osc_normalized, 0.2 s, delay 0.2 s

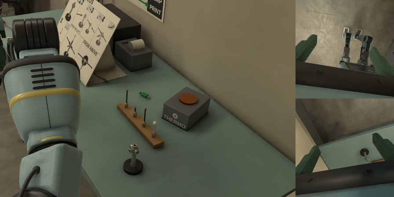R 410 -122 300, 1 0 -100, 0 100 0, 110. L 368 215 311, 1 0 -100, 0 -100 0, 110. Base. Camera 304 -675 779, 43 70 -58, 88 -47 8

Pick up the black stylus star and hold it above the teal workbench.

[0.000, 0.000, 0.000, 0.000, 0.000, 0.000, -1.00, 0.000, 0.000, 0.000, 0.000, 0.000, 0.000, -1.00, 0.231, 0.101, -0.105]
